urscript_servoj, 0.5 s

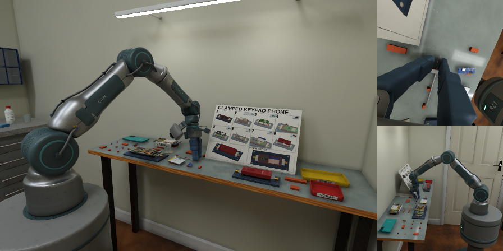R joints 17 44 85 -16 58 -97, 592 -229 17, -16 -20 -97, -99 3 16, 14. Torso joints 29. Base. Camera -331 -626 405, 88 42 -22, 43 -90 1
servoj([0.2906, 0.7596, 1.4863, -0.2833, 1.0094, -1.6843])
rq_move(214)
set_torso([0.029])
set_base([0.000, 0.000, 0.0000])

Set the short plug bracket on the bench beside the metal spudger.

servoj([0.2913, 0.7610, 1.4871, -0.2817, 1.0083, -1.6857])
rq_move(197)
set_base([0.000, 0.000, -0.0002])
